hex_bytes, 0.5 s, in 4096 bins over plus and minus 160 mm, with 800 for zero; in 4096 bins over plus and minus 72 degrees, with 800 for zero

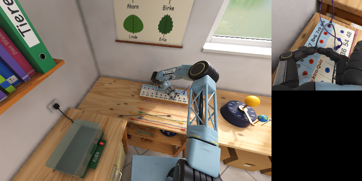R 380 845 846, 70 70 14, 20 0 -98, 4, tips 0 -16 158, 30 124 157, 0 12 161, -30 124 157. Base. Camera 932, 0 72 70, 100 0 0

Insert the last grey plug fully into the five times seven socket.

7B38008437DC80A7DAFFF800800800800800800800800800800800800800800800
